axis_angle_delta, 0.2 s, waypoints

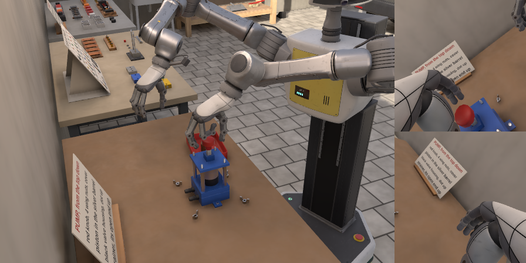R 650 -292 183, 0 0 -100, 100 0 0, 67, tips 12 9 134, 25 93 136, 6 93 136, -11 94 131. L 670 9 200, 0 0 -100, -93 37 0, 64, tips 12 -11 134, 25 -91 135, 7 -91 135, -11 -44 71. Camera 1304 718 785, -55 -66 -51, -75 66 -5

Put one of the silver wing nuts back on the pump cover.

right position: 0.0 0.0 0.0; gripper: 6.7; thumb: 0.0 0.0 0.0; index: 0.0 0.0 0.0; middle: 0.0 0.0 0.0; ring: 0.0 0.0 0.0
left position: -0.1 0.5 1.8; rotation: 0.46 -0.43 0.78 0.1; gripper: 6.4; thumb: 0.0 0.0 0.0; index: 0.0 -0.1 0.0; middle: 0.0 0.0 0.0; ring: 0.0 0.0 0.0
